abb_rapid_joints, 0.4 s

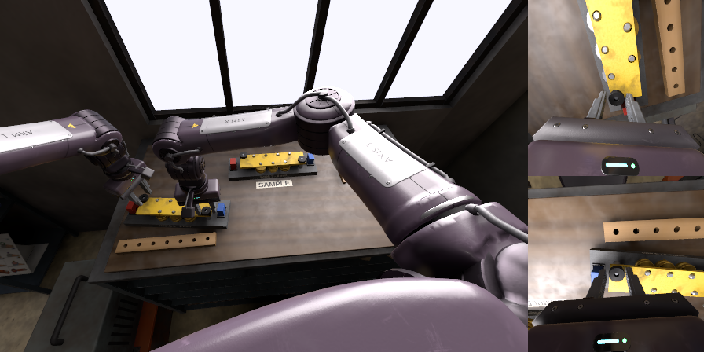R joints 86 2 -102 73 -77 0 172, 486 41 85, 0 0 -100, 19 98 0, 35. L joints 104 21 -137 69 -53 25 -167, 597 223 87, 0 0 -100, -79 62 0, 35. Torso joints 837. Base. Camera 129 -23 661, 58 -20 -79, -32 -95 0
T_ROB_R: MoveAbsJ [86.4,2.0,-102.1,72.6,-77.3,-0.2,172.0], vmax, fine, tool0;
T_ROB_R: g_MoveTo 35.0;
T_ROB_L: MoveAbsJ [103.7,21.4,-137.2,69.4,-53.4,25.5,-167.0], vmax, fine, tool0;
T_ROB_L: g_MoveTo 35.3;
Set_torso [836.8];
Set_base [0.0,0.0,0.0];

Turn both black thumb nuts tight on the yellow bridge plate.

T_ROB_R: MoveAbsJ [87.0,2.3,-102.9,73.5,-76.2,0.5,165.6], vmax, fine, tool0;
T_ROB_L: MoveAbsJ [102.8,21.9,-135.6,68.6,-54.9,24.8,-161.3], vmax, fine, tool0;
T_ROB_L: g_MoveTo 35.0;
Set_base [-0.1,0.0,0.0];
